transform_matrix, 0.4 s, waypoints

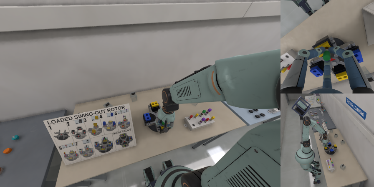R 263 -16 138, -2 0 -100, 87 50 -2, 11, tips 0 -15 146, 11 6 146, -12 6 146. Base. Camera 51 188 683, 66 -18 -73, -27 -96 0
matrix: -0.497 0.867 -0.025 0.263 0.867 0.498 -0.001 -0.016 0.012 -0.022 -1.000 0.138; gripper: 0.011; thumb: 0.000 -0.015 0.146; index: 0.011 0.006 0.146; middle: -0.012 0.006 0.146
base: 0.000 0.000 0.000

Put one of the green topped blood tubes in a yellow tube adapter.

matrix: -0.497 0.867 -0.022 0.263 0.867 0.498 -0.001 -0.016 0.010 -0.019 -1.000 0.134; thumb: 0.000 -0.016 0.146; index: 0.012 0.006 0.146; middle: -0.013 0.007 0.146
base: 0.000 0.001 0.000
